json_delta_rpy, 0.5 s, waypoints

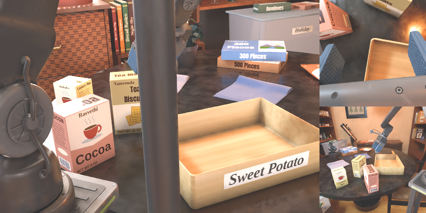R 429 -1 998, 26 52 -81, 89 -45 0, 94. Camera -286 -339 1224, 83 38 -40, 40 -92 -5

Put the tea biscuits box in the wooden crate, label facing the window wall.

{"arm": {"position": {"x": 54.1, "y": 61.6, "z": -1.9}, "rotation": {"roll": -18.0, "pitch": 8.7, "yaw": 30.0}}}
